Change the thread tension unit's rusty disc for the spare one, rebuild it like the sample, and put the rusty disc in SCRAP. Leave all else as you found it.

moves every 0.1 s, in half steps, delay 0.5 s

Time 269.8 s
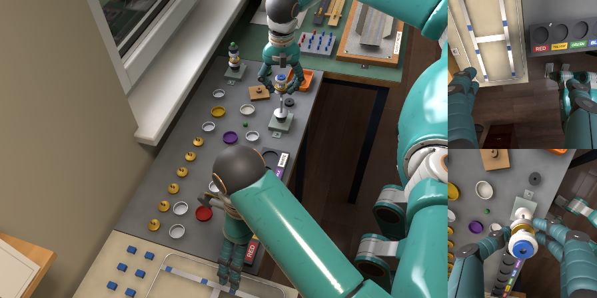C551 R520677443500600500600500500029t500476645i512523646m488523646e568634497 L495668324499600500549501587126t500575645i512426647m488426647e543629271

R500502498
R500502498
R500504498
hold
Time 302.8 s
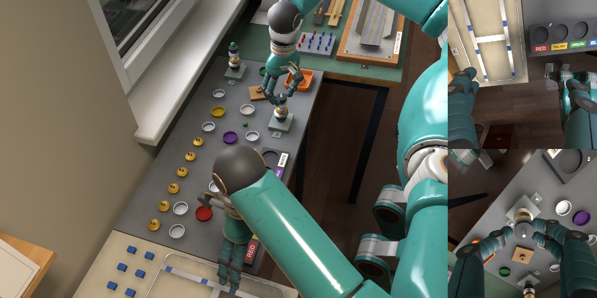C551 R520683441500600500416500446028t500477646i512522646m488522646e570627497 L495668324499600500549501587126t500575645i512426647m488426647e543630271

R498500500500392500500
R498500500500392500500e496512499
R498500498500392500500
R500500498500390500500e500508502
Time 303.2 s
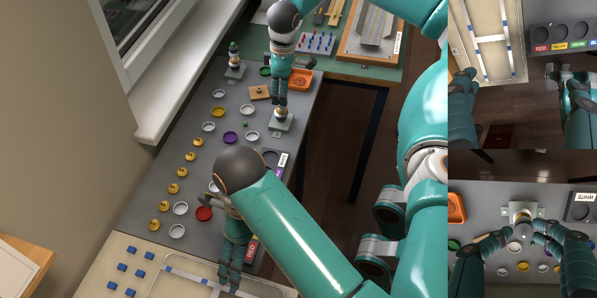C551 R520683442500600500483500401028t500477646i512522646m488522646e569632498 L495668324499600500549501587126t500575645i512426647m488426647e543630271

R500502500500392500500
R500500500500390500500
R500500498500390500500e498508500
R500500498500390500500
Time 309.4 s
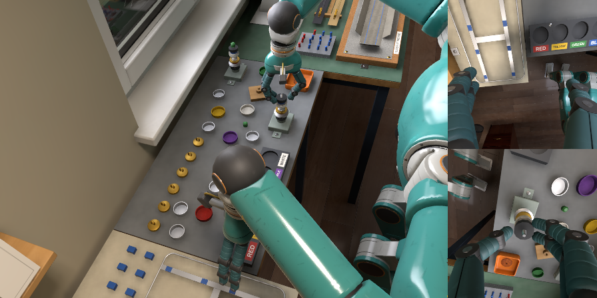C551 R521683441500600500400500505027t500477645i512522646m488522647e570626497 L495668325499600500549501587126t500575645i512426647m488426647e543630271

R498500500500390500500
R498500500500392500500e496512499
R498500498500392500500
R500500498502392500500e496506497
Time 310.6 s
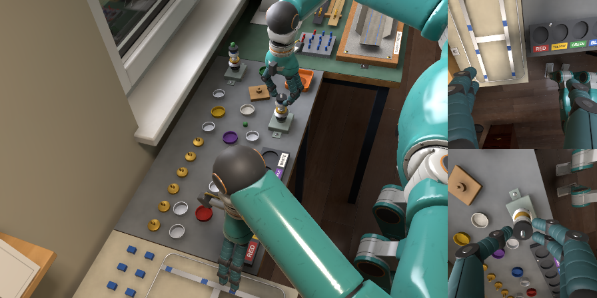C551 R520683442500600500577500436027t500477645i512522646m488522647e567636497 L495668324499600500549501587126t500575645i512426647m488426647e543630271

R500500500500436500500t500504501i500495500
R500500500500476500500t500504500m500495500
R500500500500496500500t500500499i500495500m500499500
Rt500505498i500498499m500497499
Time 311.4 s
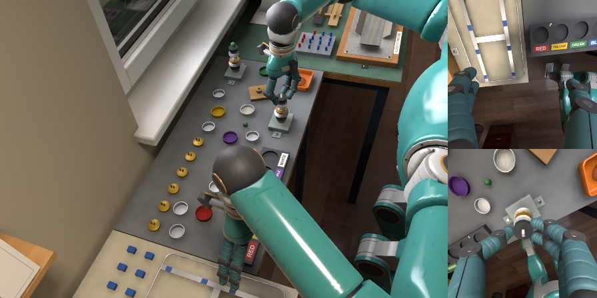C551 R520683441500600500574500567022t500479646i512519647m488519647e567639497 L495668324499600500549501587126t500575645i512426647m488426647e543630271

R500500502500586500500
R500500502500606500500
R502500502500610500500
R502500502500610500500e504486503
R502500500500608500500
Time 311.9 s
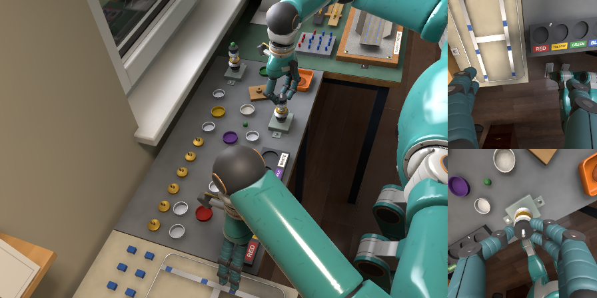C551 R520683441500600500576500565020t500481645i512518646m488518647e566639497 L495668324499600500549501587126t500575645i512426647m488426647e543630271

R502500500500610500500
R502500502498610500500e504486501
R502500500498610500500
R504500501500608500500
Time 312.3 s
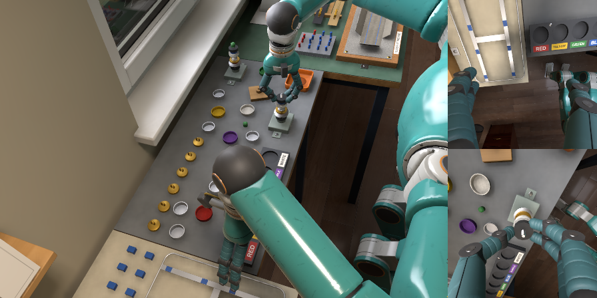C551 R520683441500600500600500497019t500481645i512517646m488518647e567637497 L495668324499600500549501587126t500575645i512426647m488426647e543630271

R504500501500608500500
R502500500500608498500e504482499
R502500500500608498500
R504500499500610500500
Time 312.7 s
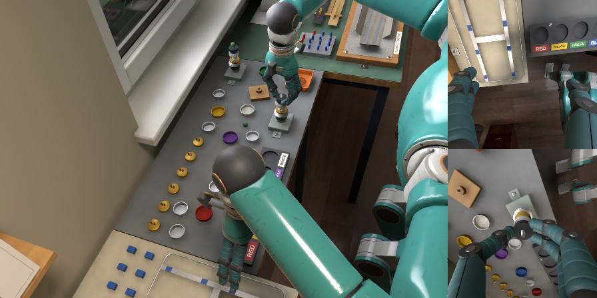C551 R520683442500600500565500424019t500481645i512517646m488518647e568634498 L495668325499600500549501587126t500575645i512426647m488426647e543630271

R502500498500610500500
R502500498498608500500e503482496
R502500498500610500500
R502500498500610500500
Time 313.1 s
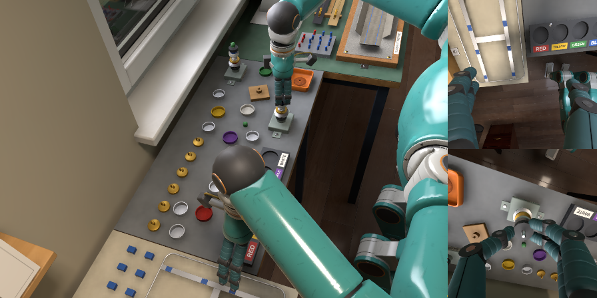C551 R520683442500600500489500401019t500481645i512517646m488518647e569632498 L495668324499600500549501587126t500575645i512426647m488426647e543630271

R502500498500610500500e503484496
R500500498500608500500
R500500498500608500500t500514495m500487495e505482497
R500500500500608500500
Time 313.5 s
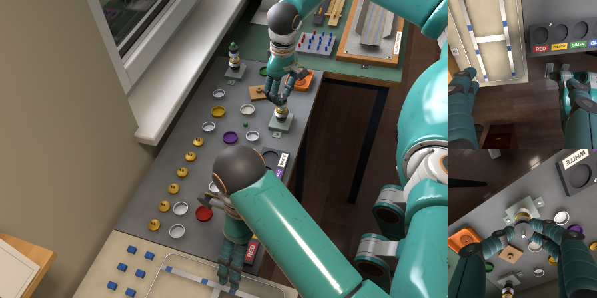C551 R520683441500600500419500442019t500481645i512517646m488518647e569629497 L495668325499600500549501587126t500575645i512426647m488426647e543630271

R500500500500610500500
R500500500500468500500e500504502
hold
hold
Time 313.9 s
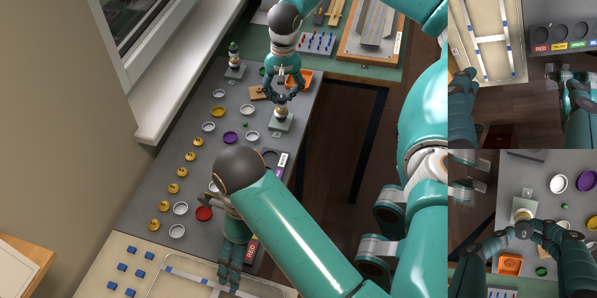C551 R520683441500600500401500511019t500482645i512517646m488518647e570625496 L495668325499600500549501587126t500575645i512426647m488426647e543630271

hold
hold
R500500500500498500500t500508497i500494498m500492497
Rt500501500i500499500m500499500
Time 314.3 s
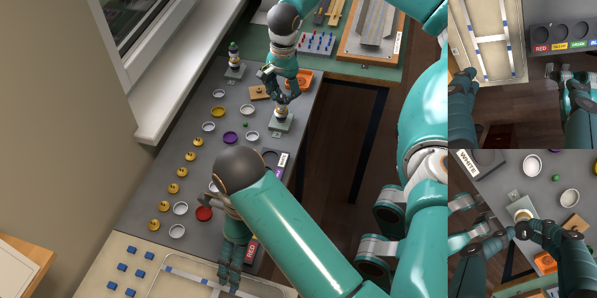C551 R520683441500600500431500573018t500482645i512516646m488518647e570623496 L495668324499600500549501587126t500575645i512426647m488426647e543630271

Rt500499500i500501500m500501500
Rt500498500i500502500m500502500
Rt500497500i500504500m500503500
R500498500m500503500
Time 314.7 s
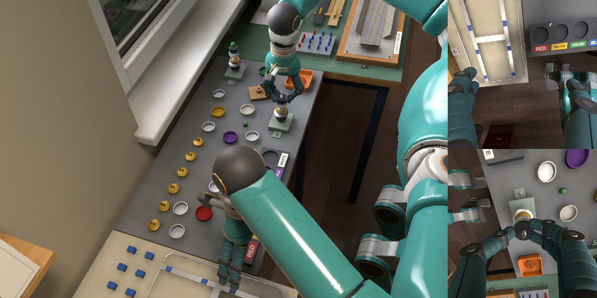C551 R520683441500600500411500546018t500482645i512517646m488518646e570624496 L495668325499600500549501587126t500575645i512426647m488426647e543630271

R500484500t500498500
R500470500t500502500i500497501m500497500
R500464500500492500500t500504499i500497500m500496499
R496466501500484500500t500503500m500496500
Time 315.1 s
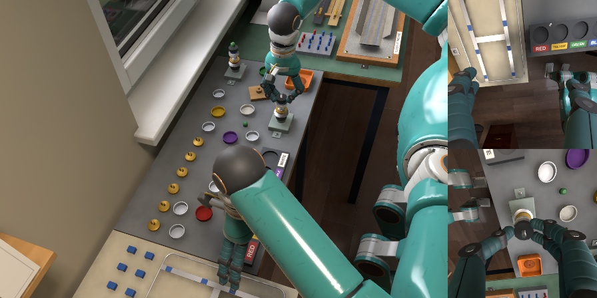C551 R520683441500600500411500546023t500480645i512519646m488520647e570624496 L495668324499600500549501587126t500575645i512426647m488426647e543630271

R479476504500480500500t500504499i500497499m500496499
R456488503500478500500t500509497i500493498m500493498
R429510506500478500500t500499500i500500501m500500501
R413532506500478500500i500502501m500502501
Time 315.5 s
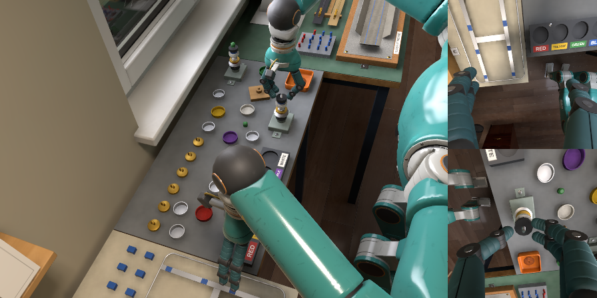C551 R520679441500600500411500545025t500479645i512520647m488521647e570622496 L495668324499600500549501587126t500575645i512426647m488426647e543630271

R417558507500480500500t500495502i500503501e460536455
R429578508502480502500
R450588504502480502500
R471588502500478502500
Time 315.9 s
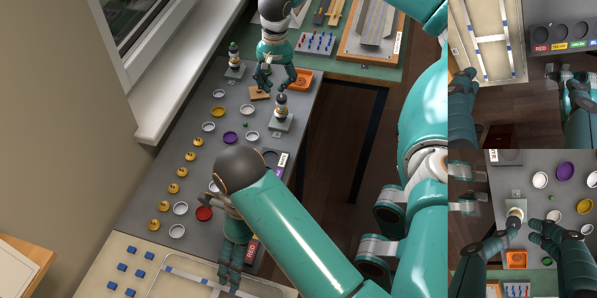C551 R516675441500600500405500532015t500484644i512516646m488516646e569622493 L495668324499600500549501587126t500575645i512426647m488426647e543630271

R487568501500478502500
R496542501500482502500
R500518500500488502500
R500506500
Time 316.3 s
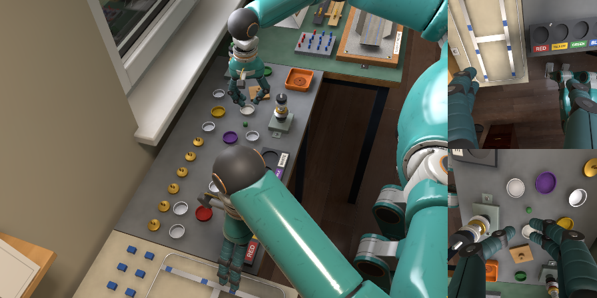C551 R497688443501600500401501515020t500481645i512518647m488518647e560630484 L495668324499600500549501587126t500575645i512426647m488426647e543630271

hold
hold
R500510500
R500520500t500504500i500496500m500495500
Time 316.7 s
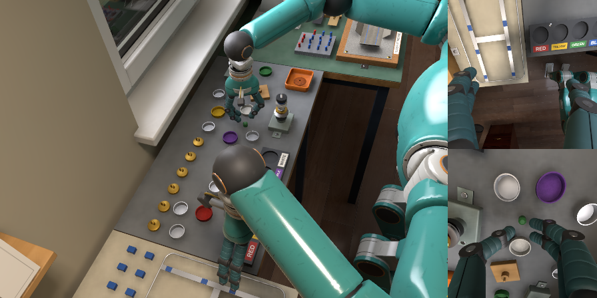C551 R494701443500600500400500501020t500481645i512518647m488518647e557639482 L495668325499600500549501587126t500575645i512426647m488426647e543630271

R500524500t500505500i500495500
R500522500t500505500i500495500m500494500e496506497
Rt500505500i500495500m500494500e498498498
R500502500t500505500i500495500m500494500
Rt500500499i500499500m500494500
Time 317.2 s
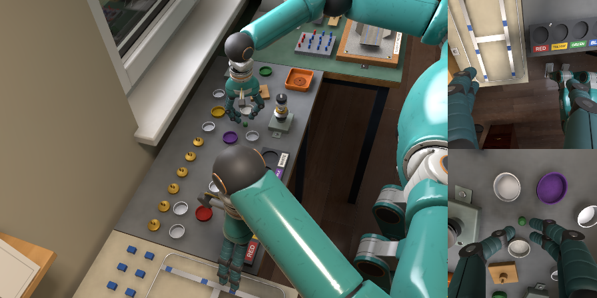C551 R494702443500600500400500499020t500481645i512518647m488518647e557640483 L495668324499600500549501587126t500575645i512426647m488426647e543630271

Rt500499500m500494500
Rt500504499i500496499m500498499
Rt500508498i500494498m500497498
R500498500t500509497i500493498m500498498
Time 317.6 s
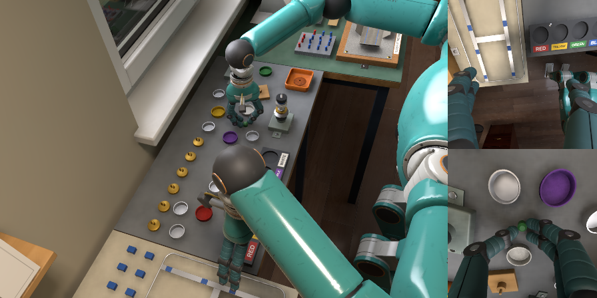C551 R494707443500600500400500499010t500486646i512514647m488513647e557642482 L495668325499600500549501587126t500575645i512426647m488426647e543630271

R500486500i500492497
R500470500m500499499
R504446499
R508426500
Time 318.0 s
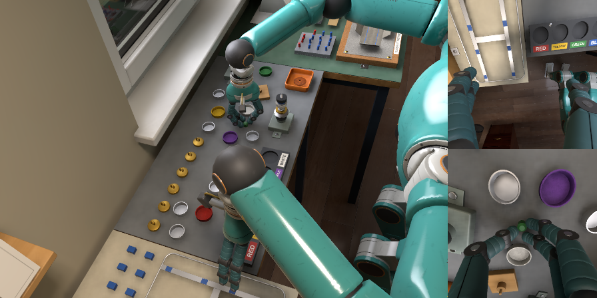C551 R494707443500600500400500499006t500487646i512513647m488506647e557642483 L495668324499600500549501587126t500575645i512426647m488426647e543630271

R520410500
R535406497500500498500e520442512
R554414497
R573428495
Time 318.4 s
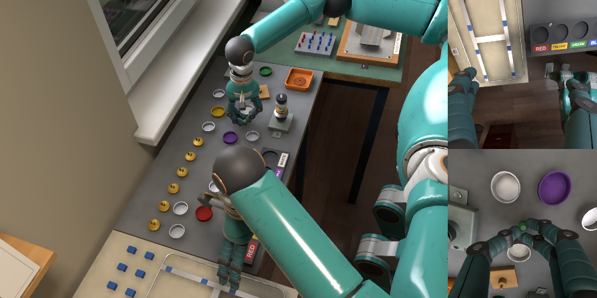C551 R494703443499600500400499499002t500489645i512513648m488504645e558640483 L495668324499600500549501587126t500575645i512426647m488426647e543630271

R583452495
R581474494
R560496498
R535508499
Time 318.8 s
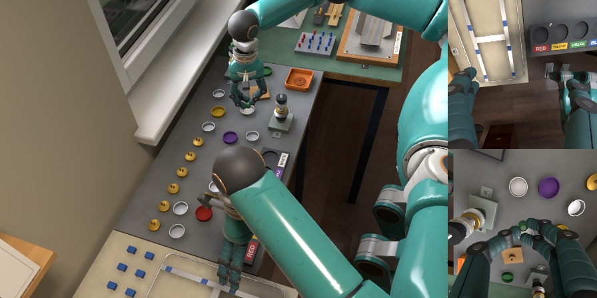C551 R499685443500600500400500499002t500489645i512513648m488503644e561630485 L495668325499600500549501587126t500575645i512426647m488426647e543630271

R515510499
hold
hold
hold
